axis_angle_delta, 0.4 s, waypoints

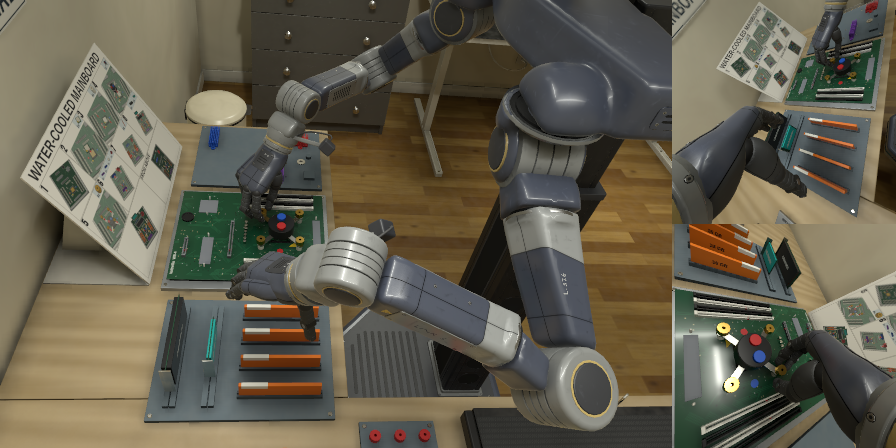R 449 -42 41, 0 -1 -100, 67 74 -1, 18, tips 14 30 124, 25 64 126, 7 63 125, -10 42 57, -22 41 51. L 412 309 192, 0 0 -100, -71 70 0, 96, tips 15 12 123, 21 -106 124, 4 -106 125, -13 -107 122, -28 -104 102. Base. Camera 424 746 825, -12 -69 -72, -99 6 10

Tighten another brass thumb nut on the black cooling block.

right position: 0.1 0.0 0.1; rotation: 0.05 0.01 1.00 22.9; gripper: 2.0; thumb: 0.0 0.0 0.0; index: -0.1 0.0 0.0; middle: 0.0 0.1 0.1; ring: 0.0 -0.2 0.7; little: 0.1 -0.2 0.6
left position: 0.0 0.0 0.0; rotation: 0.25 0.97 0.04 0.1
base: 0.0 0.0 0.0
